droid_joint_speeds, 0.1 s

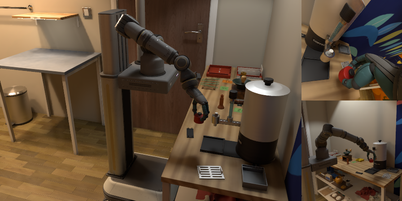R joints 108 59 70 107 86 -35 -130, 378 -385 165, 0 0 -100, 75 -67 0, 33, tips 13 17 104, 20 62 105, 6 62 105. Torso joints 578. Base. Camera 485 -1323 661, -28 86 -42, 95 31 -1

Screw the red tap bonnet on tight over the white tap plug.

[-0.37, -0.16, 0.14, -0.08, 0.15, -0.23, 0.19, 0.77, 0.000, 0.000, 0.000, 0.000, 0.000, 0.000, 0.000, 0.000, 0.000, 0.000, 0.000, 0.000, 0.00]
